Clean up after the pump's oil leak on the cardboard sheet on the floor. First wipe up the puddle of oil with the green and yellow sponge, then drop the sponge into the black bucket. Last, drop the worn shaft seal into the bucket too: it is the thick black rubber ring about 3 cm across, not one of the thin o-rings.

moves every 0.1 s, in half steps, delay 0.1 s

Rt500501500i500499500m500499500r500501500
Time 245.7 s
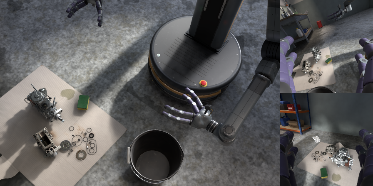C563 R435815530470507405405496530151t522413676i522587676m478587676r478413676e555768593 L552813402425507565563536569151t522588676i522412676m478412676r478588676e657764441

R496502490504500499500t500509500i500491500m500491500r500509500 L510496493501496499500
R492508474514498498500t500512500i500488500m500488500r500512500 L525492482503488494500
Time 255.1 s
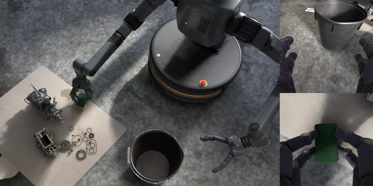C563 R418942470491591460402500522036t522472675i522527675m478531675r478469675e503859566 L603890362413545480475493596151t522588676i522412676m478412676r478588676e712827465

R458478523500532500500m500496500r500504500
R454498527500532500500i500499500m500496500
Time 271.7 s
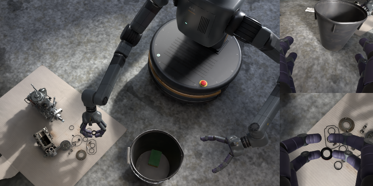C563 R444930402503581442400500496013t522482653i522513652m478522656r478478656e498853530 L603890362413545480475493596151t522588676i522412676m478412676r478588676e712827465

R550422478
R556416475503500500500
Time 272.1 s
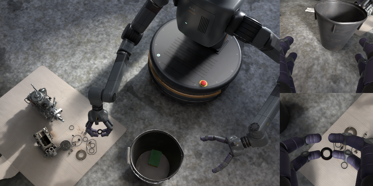C563 R457910397502583444400500496013t522482653i522513652m478522656r478478656e500855532 L603890362413545480475493596151t522588676i522412676m478412676r478588676e712827465

R558412474503500500500
R560414474504498499500e499492479
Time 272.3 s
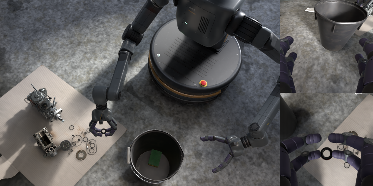C563 R462903395502583444400499496013t522482653i522513652m478522656r478478656e501855532 L603890362413545480475493596151t522588676i522412676m478412676r478588676e712827465

R565416470e500490473
R571422467503500500500
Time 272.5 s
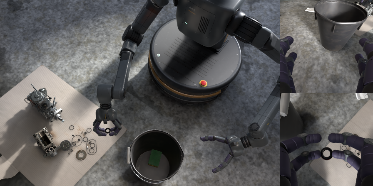C563 R468893392502584446400500496013t522482653i522513652m478522656r478478656e501854530 L603890362413545480475493596151t522588676i522412676m478412676r478588676e712827465

R579434467503500500500
R586444463503500500500
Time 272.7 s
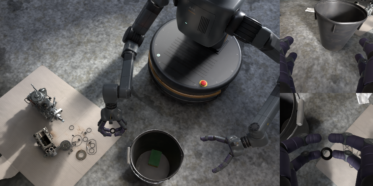C563 R476886388502584446400500496013t522482653i522513652m478522656r478478656e502854526 L603890362413545480475493596151t522588676i522412676m478412676r478588676e712827465

R589456464504500499500
R595470461
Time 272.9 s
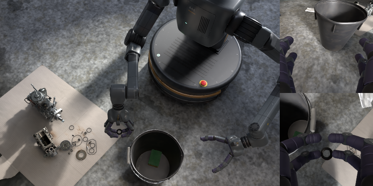C563 R488879383502585448400500496013t522482653i522513652m478522656r478478656e506853520 L603890362413545480475493596151t522588676i522412676m478412676r478588676e712827465

R599482460503498500500e530494459
R602496460e534494460
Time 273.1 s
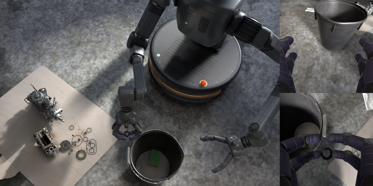C563 R496877380502585448400500496013t522482653i522513652m478522656r478478656e508853517 L603890362413545480475493596151t522588676i522412676m478412676r478588676e712827465

R599506460503500500500e538494462
R598520461
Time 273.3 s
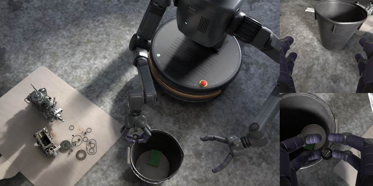C563 R507877375502586449400500496013t522482653i522513652m478522656r478478656e511852513 L603890362413545480475493596151t522588676i522412676m478412676r478588676e712827465

R593534462503500500500
R580546466
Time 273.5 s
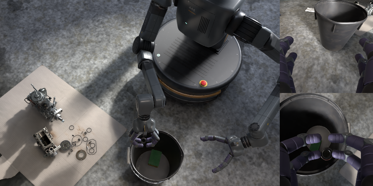C563 R518880371502587450400500496013t522482653i522513652m478522656r478478656e516851508 L603890362413545480475493596151t522588676i522412676m478412676r478588676e712827465

R566550471
R547550480
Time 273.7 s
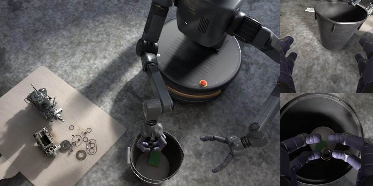C563 R526885367502587451400500496013t522482653i522513652m478522656r478478656e521851505 L603890362413545480475493596151t522588676i522412676m478412676r478588676e712827465

R532544487
R517526495
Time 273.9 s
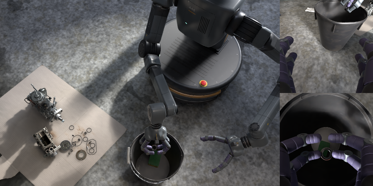C563 R531892365502587451400500496013t522482653i522513652m478522656r478478656e525851503 L603890362413545480475493596151t522588676i522412676m478412676r478588676e712827465

hold
R499500501
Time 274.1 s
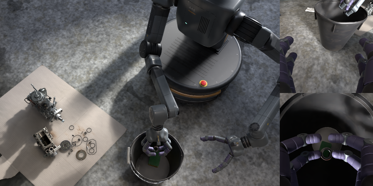C563 R532892365502587451400500496013t522482653i522513652m478522656r478478656e526851503 L603890362413545480475493596151t522588676i522412676m478412676r478588676e712827465

hold
hold
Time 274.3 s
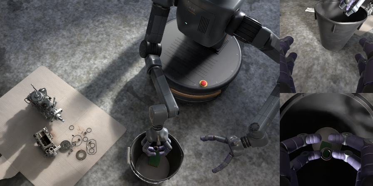C563 R532893365502587451400500496013t522482653i522513652m478522656r478478656e526851504 L603890362413545480475493596151t522588676i522412676m478412676r478588676e712827465

hold
hold
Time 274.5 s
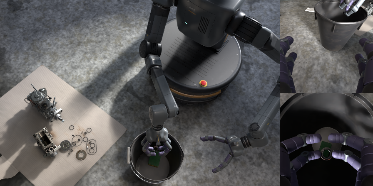C563 R532893365502587451400500496013t522482653i522513652m478522656r478478656e526851504 L603890362413545480475493596151t522588676i522412676m478412676r478588676e712827465

hold
hold
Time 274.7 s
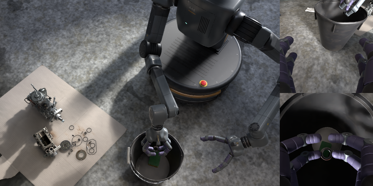C563 R532893365502587451400500496013t522482653i522513652m478522656r478478656e526851504 L603890362413545480475493596151t522588676i522412676m478412676r478588676e712827465

hold
hold
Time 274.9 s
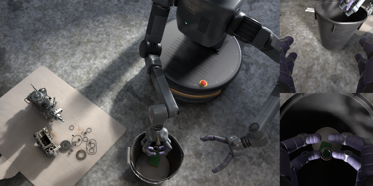C563 R532893365502587451400500496013t522482653i522513652m478522656r478478656e526851504 L603890362413545480475493596151t522588676i522412676m478412676r478588676e712827465

hold
Rt500497501i500504501m500495497r500505497
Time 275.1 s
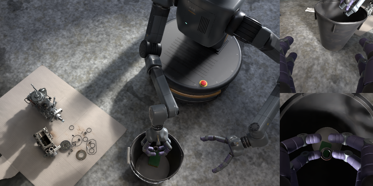C563 R532893365502587451400500496013t522482653i522513652m478522656r478478656e526851504 L603890362413545480475493596151t522588676i522412676m478412676r478588676e712827465

Rt500492502i500511503m500503499r500497499
Rt500489503i500516504m500508500r500492500
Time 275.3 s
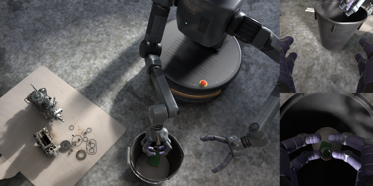C563 R532893365502587451400500496015t522480654i522515653m478522656r478478656e526851504 L603890362413545480475493596151t522588676i522412676m478412676r478588676e712827465

Rt500491502i500514502m500509500r500491500
Ri500509501m500507501
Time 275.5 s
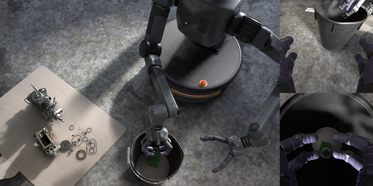C563 R532893365502587451400500496032t522473656i522525655m478526656r478474655e526851504 L603890362413545480475493596151t522588676i522412676m478412676r478588676e712827465

Rt500498500m500503500r500497500
hold
